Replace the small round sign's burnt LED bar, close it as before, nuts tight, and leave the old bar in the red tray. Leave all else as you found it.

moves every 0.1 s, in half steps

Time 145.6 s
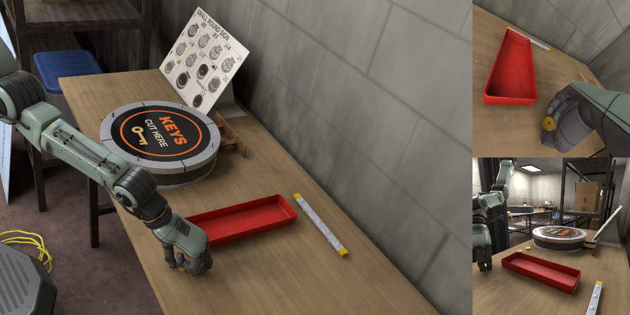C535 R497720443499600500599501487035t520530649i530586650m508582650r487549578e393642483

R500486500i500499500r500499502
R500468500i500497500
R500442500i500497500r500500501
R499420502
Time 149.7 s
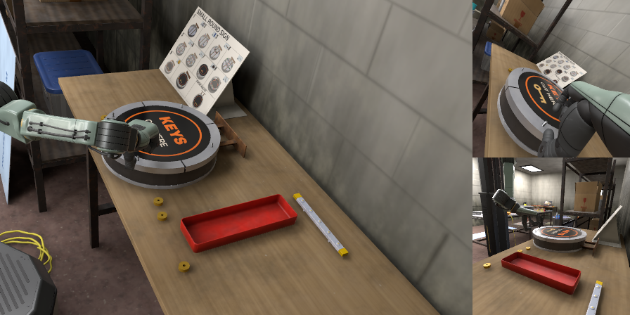C535 R457699519509596528525470592025t522527628i522589633m508553589r487548579e369662503

Rt500501500m500500499
R500500500t500504499i500497498m500500497r500501497
Rt500499500i500500499m500500501r500500501
R500508500m500500502
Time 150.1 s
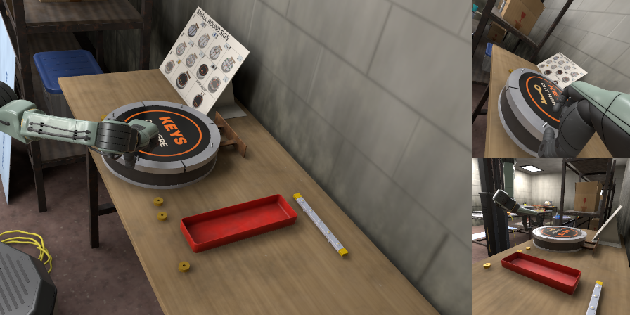C535 R457699519509595529525470592023t522527628i522587630m508553588r487549578e369662503

R501524502
R501534502
R499534502
R499526502
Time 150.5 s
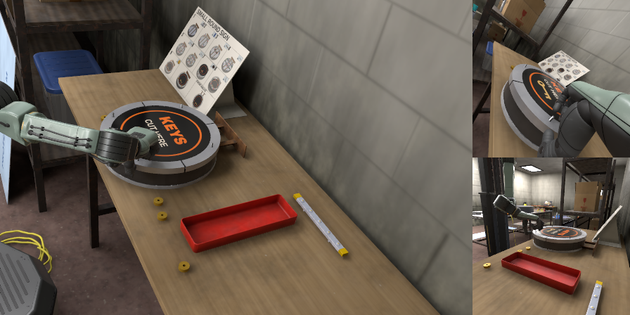C535 R457705519508595529525470592026t522525628i522588630m508553589r487548580e369662503

R500512500
hold
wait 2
Rt500503500i500497500
Rt500505500i500495500
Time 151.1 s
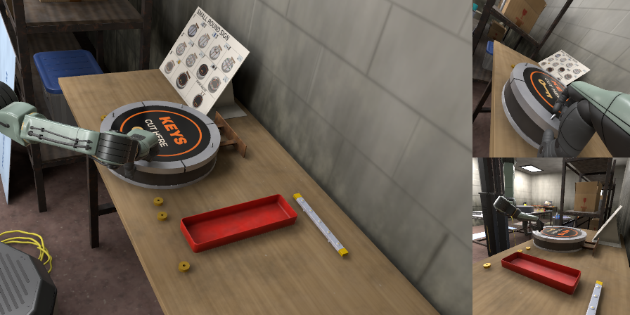C535 R457707519508595529525470592025t522526628i522587630m508553589r487548580e369662503

hold
Rt500503500i500495500
Ri500495500
Rt500502500i500495500
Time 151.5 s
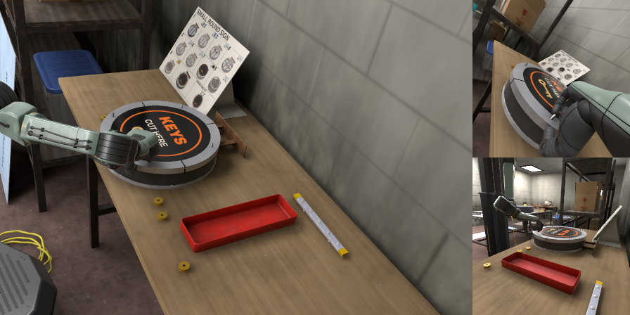C535 R457707519508595529525470592017t522531628i523580630m508553589r487548580e369662503

Rt500502500i500495500
Rt500503500i500495500
Rt500501499i500498499
Rt501505498i501495497m500500497r500500497
Rt501509497i502491496m500500496r500500496
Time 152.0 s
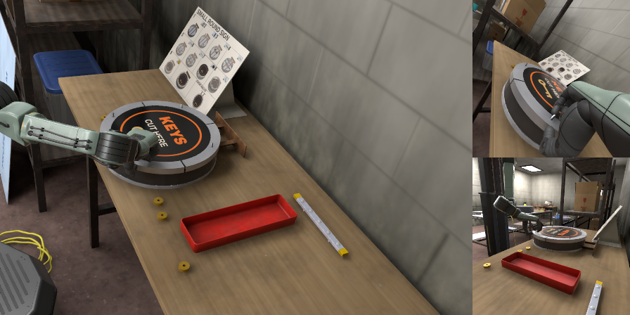C535 R457706519508595529525470592015t522532629i523578631m508553589r487548579e369662503

Rt501509497i502490496m500500496
R498500499t501510496i502488495m500500496r500500497
R498496499498498499500m500500496r500500497
R500488500m500500496r500500497
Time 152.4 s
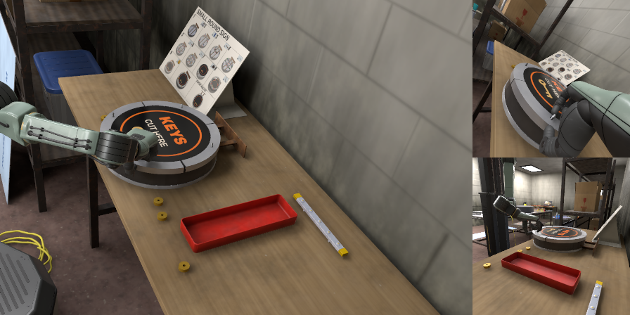C535 R457706519508595529525470592014t523532629i524578631m508553584r487548575e369662503

R500476500t500510496m500500496r500501497
R500472500m500500496r500501497
R498472499
R498478499m500501497r500501497
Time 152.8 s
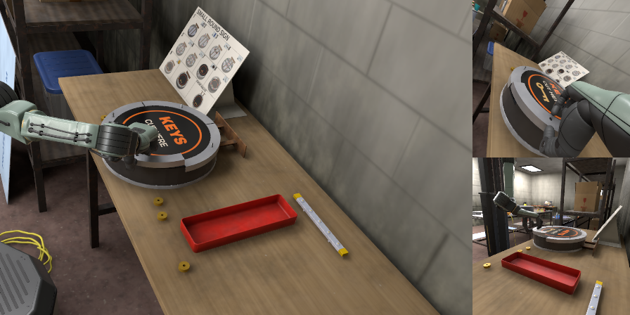C535 R457701519509596528524471593014t522532629i523578631m508553578r487549570e369662503

R500488500
hold
Rr500502499
hold
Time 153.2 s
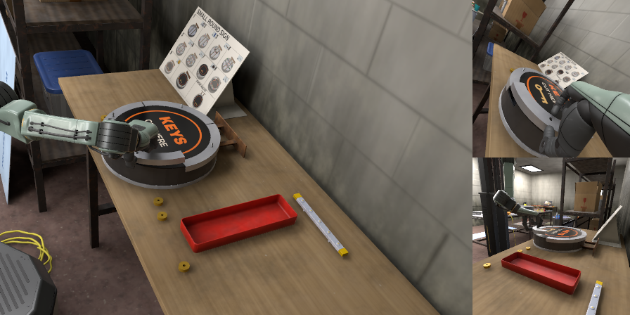C535 R457699519508596528524471593014t522532629i524578631m508554576r487551568e369662503

R501492498500502500500
R502480492500504500500
R504474472499514502500
R511482436501530504500
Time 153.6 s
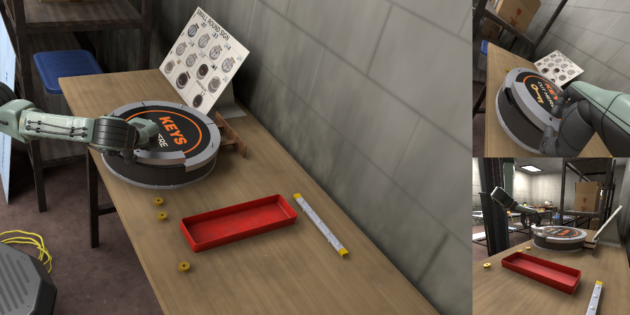C535 R458695514510596527532471590014t522532629i524578631m508554576r487552568e369662502

R516494411500542506500
R518498399500546506500
R518500397498548506500
R520504399498548506500
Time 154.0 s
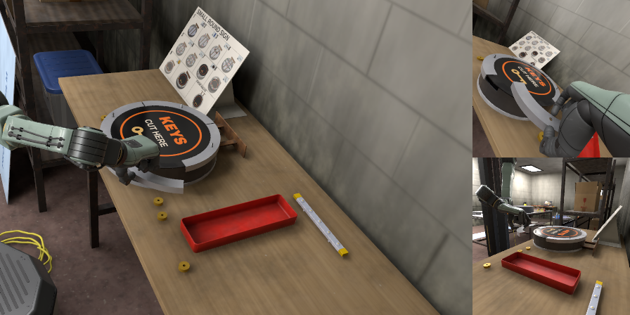C535 R461695495513596524559473576014t522532629i524578631m508554576r487552568e366662497

R519512401498548506500
R519526403498546506500
R513548420498538506500
R510574447499526504500
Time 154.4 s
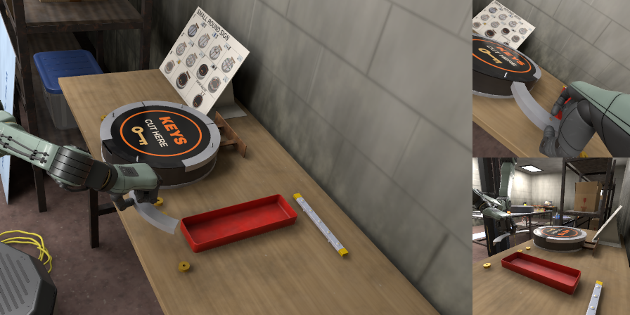C535 R466703473516597519583477551014t522532629i523578631m508554576r487552568e365662493

R506588473498514501500
R502582492
R500564500
R499540502
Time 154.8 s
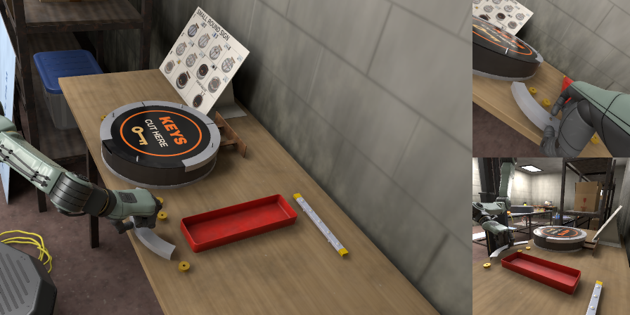C535 R466718471516597518585477548014t522532629i524578631m508554576r487552568e365662492

R500520500
R499508502
hold
hold
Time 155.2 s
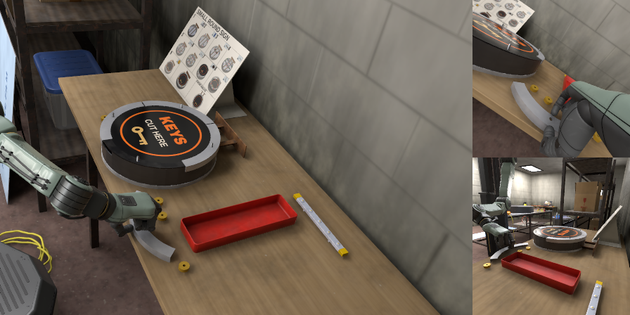C535 R466721471516597517585478548014t522532629i524578631m508554576r487552568e365662492

hold
Rt500506498i501494498
Rt500501500i500499500
Rt500499500i500501500
hold
Rt500498500i500502500
Rt500498500i499503500m500499502r500499502
Rt500495499i499506499m500499507r500498506
Rt500493500i499508499m500498509r500499506
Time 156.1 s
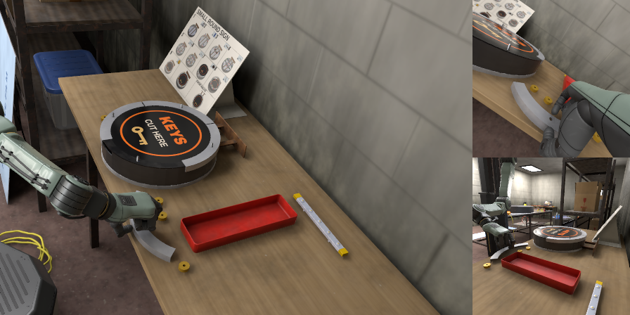C535 R466721471516597517585477548019t522529629i523582631m508553579r487551570e365662493

Rt500495500m500499508r500499507
Rt500498500m500500506r500499506
Rm500501504r500498505
hold
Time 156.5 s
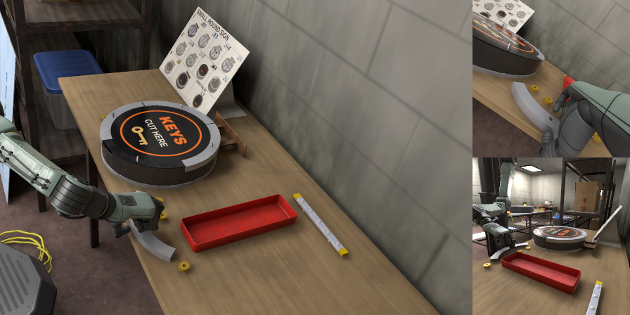C535 R466721471516597517585478548027t522524629i522588630m508552588r487549579e365662493

hold
hold
R500492500
R500480500
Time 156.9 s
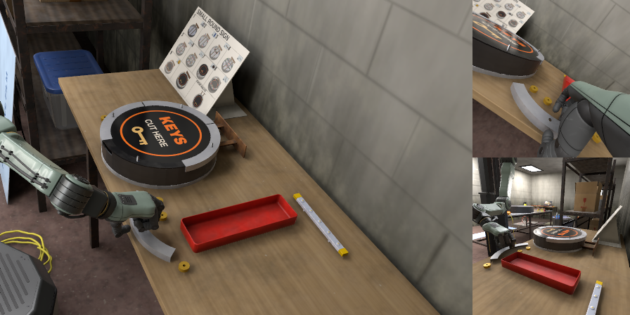C535 R466720471516597517585477548027t522524629i522588630m508553589r487548580e365662493

R500458500500502500500
R501432504
R508416515499504502500
R519416533498510506500
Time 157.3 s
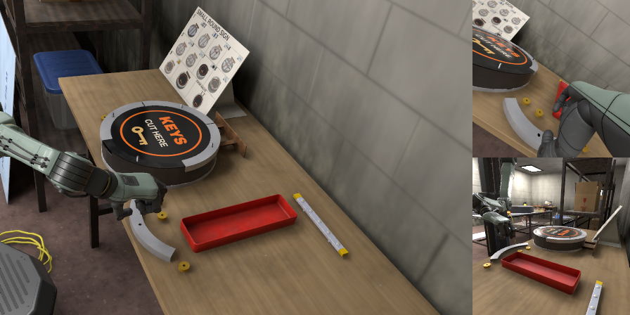C535 R467704473516597516587478545027t522524629i522588630m508553589r487548580e364663494

R530430553498516508500
R541454573497520510500
R548476583497524511500
R551490586497526511500
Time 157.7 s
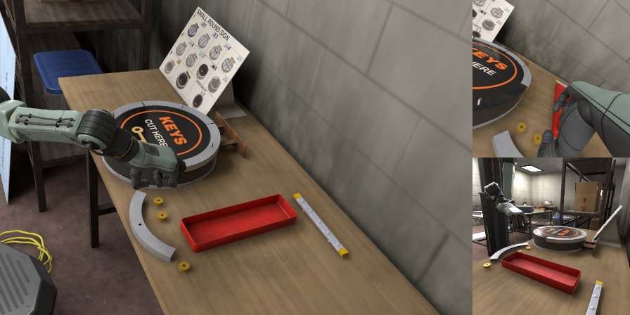C535 R475696487511599512593486533027t522524629i522588630m508553589r487548580e366663501

R551498588497526511500
R551500588497526511500
R551500588497526511500
R551500588497526511500
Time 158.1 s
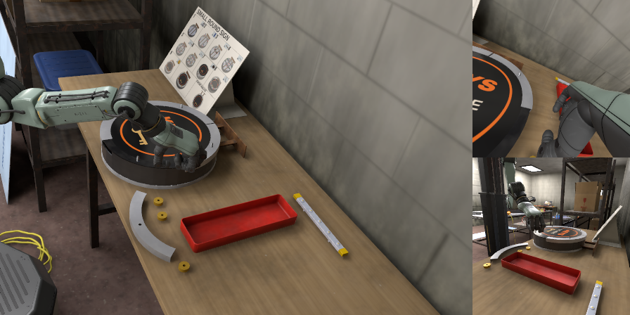C535 R487696508502600507599497511027t522524629i522588630m508553589r487548580e373661509

R551498588497528511500
R551498588497528511500
R551498588497526511500
R549500586497526511500
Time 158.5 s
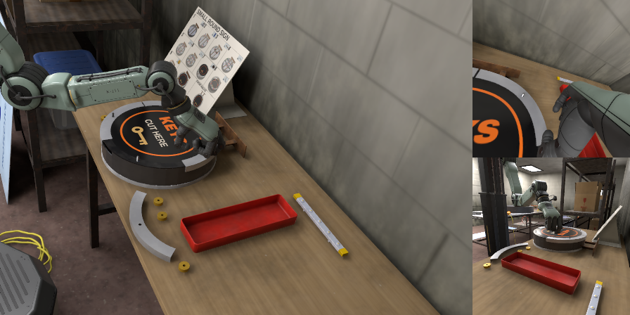C535 R498696528493600505599507490027t522524629i522588630m508553589r487548580e386655518

R549500586495526511500
R549498586495526511500
R543502573498522508500
R528514546499514504500
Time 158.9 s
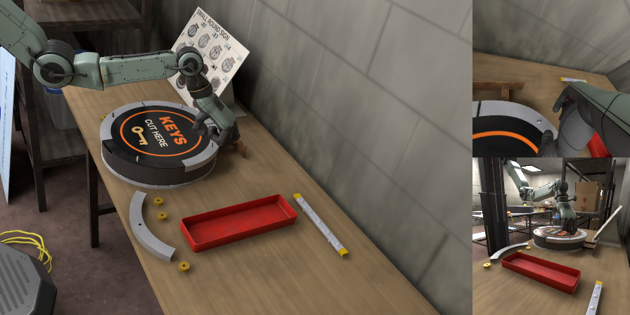C535 R508697545486599504595514473027t522524629i522588630m508553589r487548580e400643529

R512520522499506502500
R502510507500502500500
hold
hold
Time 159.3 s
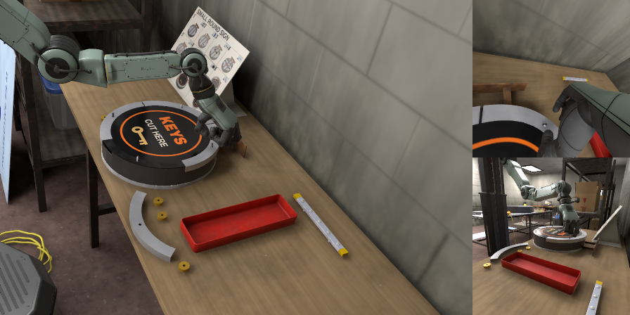C535 R509699546486599504594515471027t522524629i522588630m508553589r487548580e403640531

hold
R500518500
R499534502500498500500
R499538502
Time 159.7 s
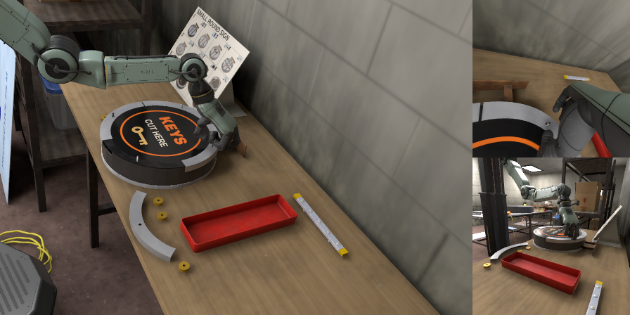C535 R509703547486599504595515472027t522524629i522588630m508553589r487548580e402640531

R499532502
R500518500
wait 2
Rt500502500i500498500
Rt500505500i501495500
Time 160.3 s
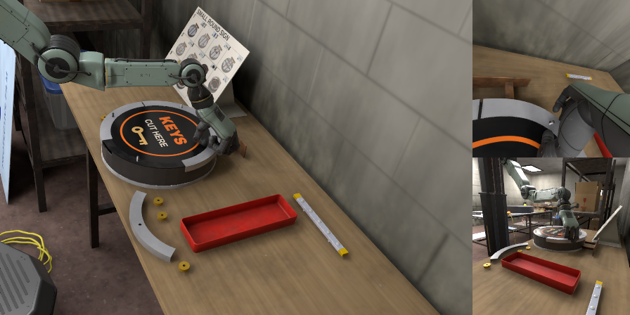C535 R509706547486599504595515472027t522524629i522588630m508553589r487548580e403640531

Rt500505500
Rt500504500i500495500
Rt500503500i500495500
Ri500495500
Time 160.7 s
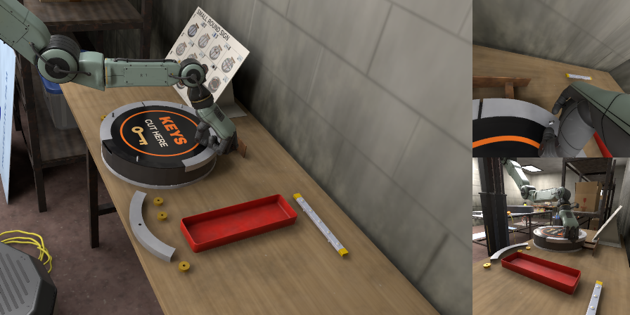C535 R509706547486599504595515472018t522529628i523581630m508553589r487548580e403640531

Rt500502500i501495500
Rt500503500i501495500
Rt500504500i501495500
Rt500502500i500498499
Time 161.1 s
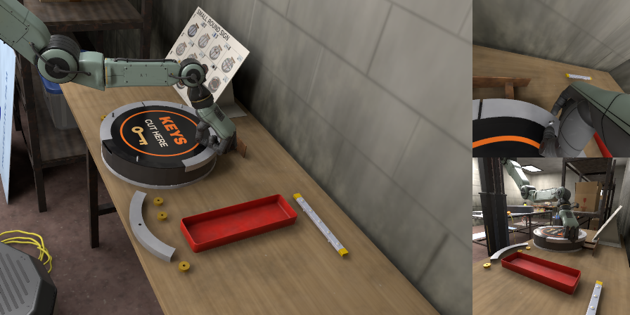C535 R509706547486599504595515472014t522531629i524577631m508553589r487548580e403640531

R500504500t501505498i501495497m500500497r500501497
Rt501509496i502491495m500500496r500500496
Ri502490495m500500496
R500498500t501510496i502488495m500500496r500500497
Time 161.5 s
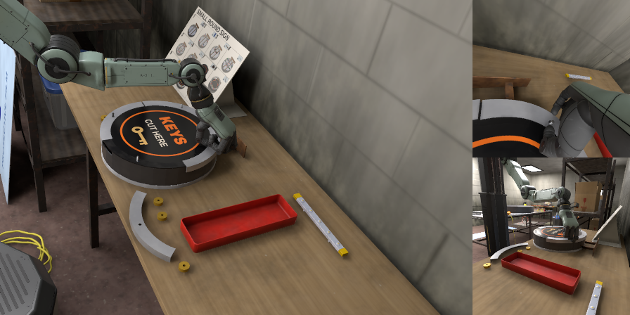C535 R509706547486599504595515472014t523532629i524578631m508553585r487548576e403640531

R500492500m500500496r500500497
R500482500i501488495m500500496r500500497
R500474500m500500496r500501497
R500472500m500500496r500501497
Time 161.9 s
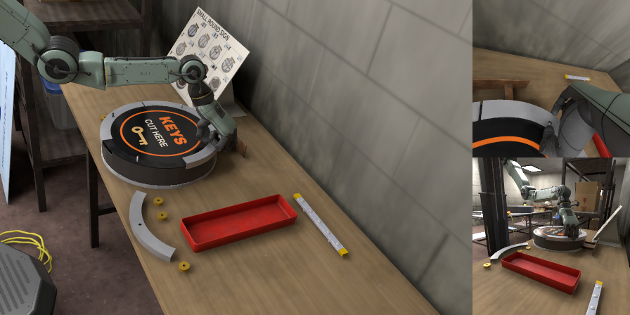C535 R509703547486599504595515472014t523532630i523577631m508553580r487549572e402641531

R500474500
R500484500m500501497r500501497
hold
hold
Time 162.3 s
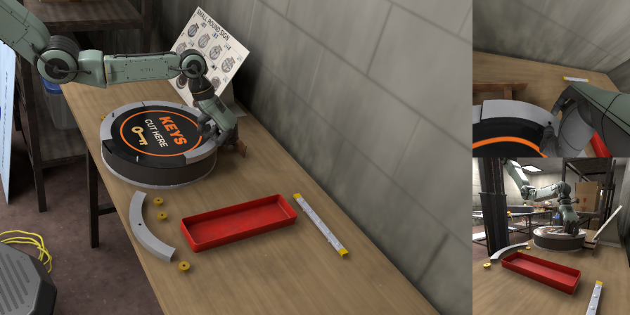C535 R509699547486599504595515472014t523532630i523577631m508553576r487550569e402641531

R501484498r500501499
R500472492502504501500
R503476461502514501500
R506490431502522501500
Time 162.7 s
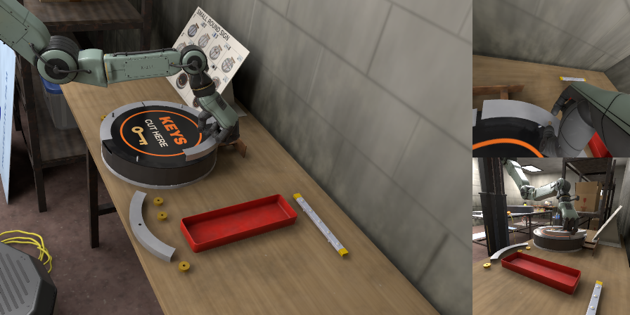C535 R509695543486599505593515467014t523532630i523577631m508554576r487551568e403640530

R509508413504528501500
R510522405504532501500
R509534407504532501500
R507542412504528501500
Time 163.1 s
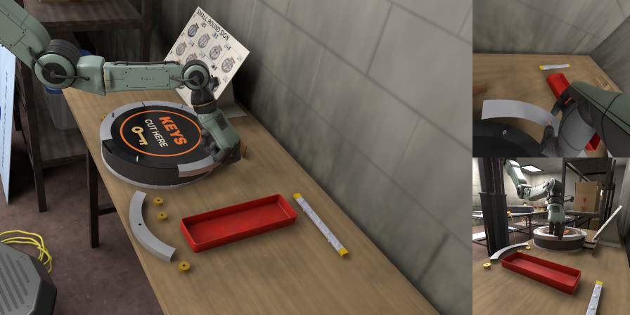C535 R511700523487598512583517447014t523532630i523577631m508554576r487551568e405639522

R506560433502522501500
R504574453500516500500
R501572477
R499560496
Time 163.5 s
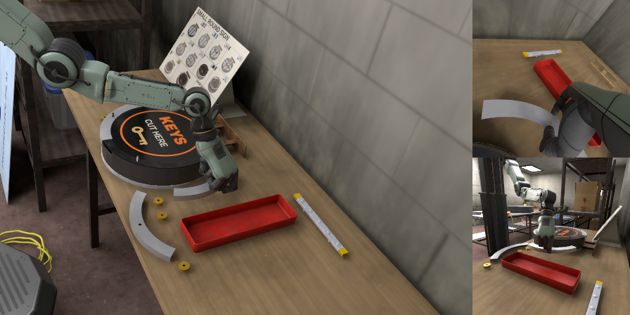C535 R512714512488598515576519438014t523532630i523577631m508554576r487551568e409635518

R499542502
R501524502
hold
R499502502
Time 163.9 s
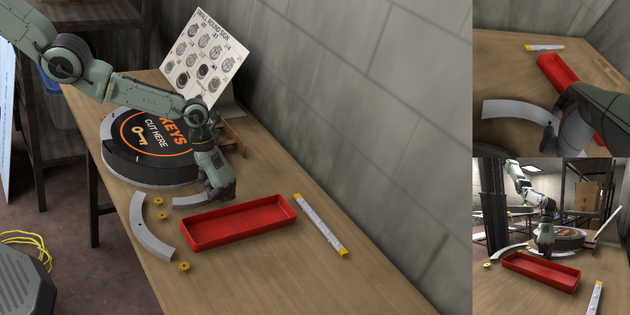C535 R512721512488598514576518438014t523532630i523577631m508554576r487551568e411632518

hold
hold
Rt500508496i502491496
Rt500503499i501497499
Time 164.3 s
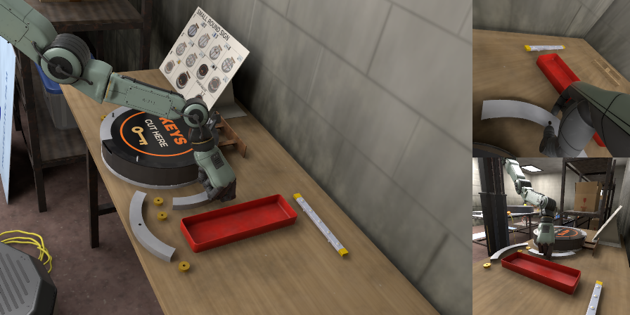C535 R512721512488598514576518438014t523532630i523577631m508554576r487551568e411633518

Rt500499500i500501500
hold
Rt500498500
R500500500i499502500
Rt500497500i499505500m500499504r500499503
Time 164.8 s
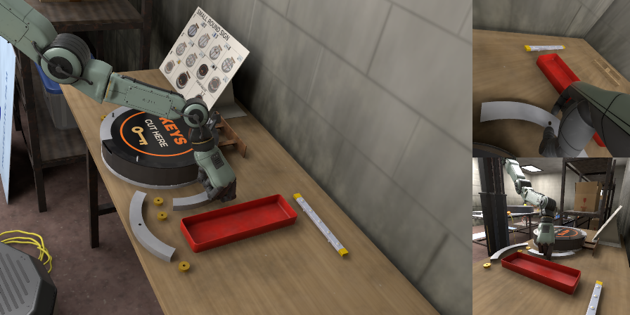C535 R512721512488598514576518438017t522530630i523579631m508554576r487551568e411633518

Rt500495499i499507499m500499507r500498507
Rt500493500i499508500m500500507r500497508
Rt500496500m500500507r500499507
Rt500499500i500502500m500500506r500500505
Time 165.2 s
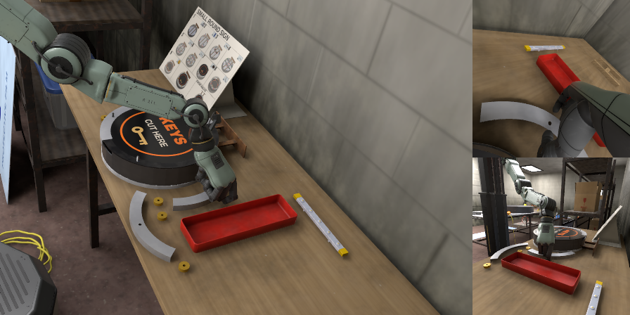C535 R512721512488598514576518438027t522524629i522588631m508553585r487549577e411633518

Rt500501499m500500505r500500503
Rm500500503
Rr500500501
R500496500
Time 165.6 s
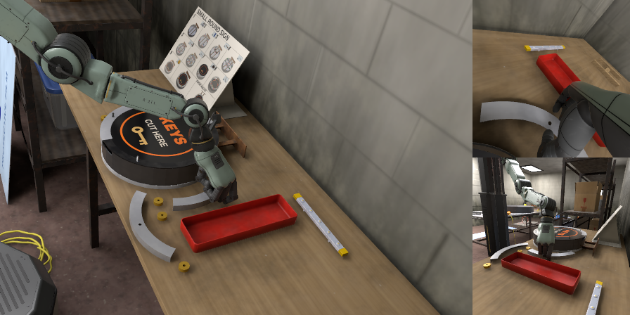C535 R512721512488598514576518438026t522525629i522588631m508553589r487548579e411633518

R500482500
R500464500
R497444503
R496428507500496500500
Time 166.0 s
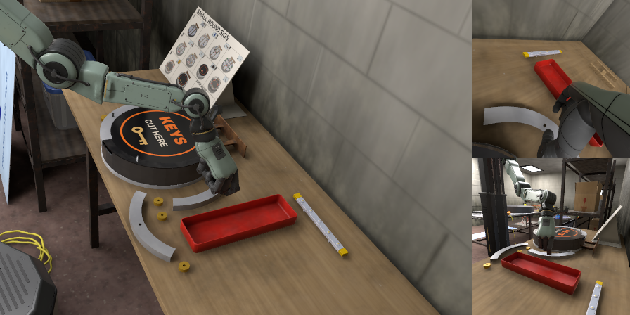C535 R512711513489598514577518438026t522525629i522588631m508553589r487549580e408636518

R492420520500486500500
R485420542500474500500
R480432561500462500500
R477454577500452500500
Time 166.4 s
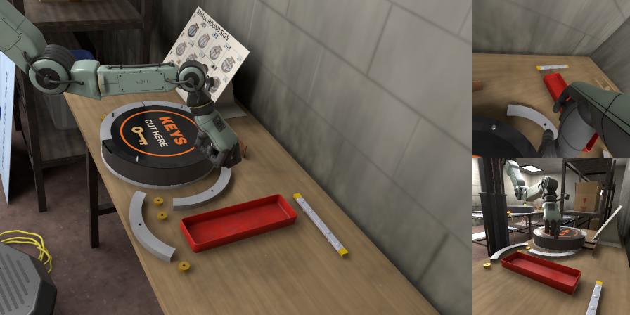C535 R508695523487599511589517457026t522525629i522588631m508553589r487549580e402642520

R473474582499448502500
R473488584500448500500
R473494584500448500500
R470496585500446500500
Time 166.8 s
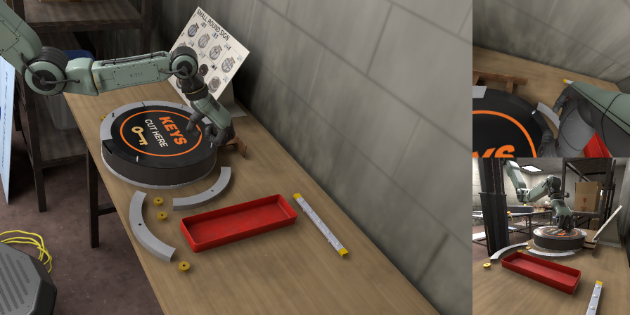C535 R503693538484599505598516489026t522525629i522588631m508553589r487549580e397646525

R471494583500446500500
R471494583502448501500
R471496581502448501500
R471496583500448500500
